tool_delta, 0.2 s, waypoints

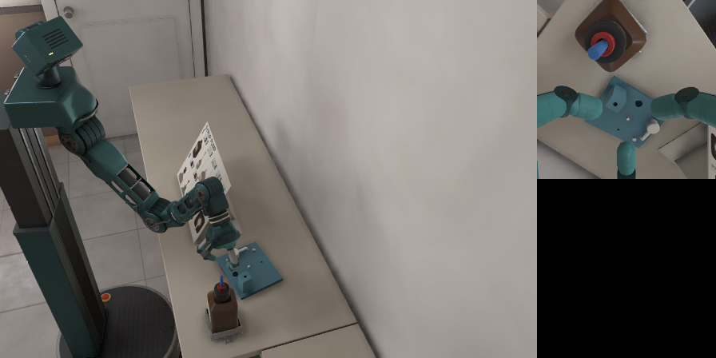R -97 1126 915, 0 100 -1, -56 1 83, 47, tips 0 -32 137, 28 16 136, -28 16 136. Base. Camera 1377, 2 66 75, 100 -3 0

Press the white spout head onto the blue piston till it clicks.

R476530535500499496501t500499500i500500500m500500500 B500500500
